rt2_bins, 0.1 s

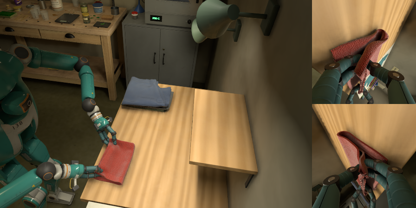R 517 -84 838, 66 50 -56, -64 -1 -77, 1, tips 0 -9 143, 12 8 145, -12 10 146. L 527 86 840, 67 -47 -57, 64 -1 77, 2, tips 0 9 144, 12 -12 147, -12 -8 146. Base. Camera 865 -614 1783, -13 74 -66, 98 20 3

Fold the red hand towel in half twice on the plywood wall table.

0 128 129 128 128 128 128 255 128 128 128 128 128 128 128 128 128 128 129 128 128 128 128 255 128 128 128 128 128 128 128 128 128 128 128 128
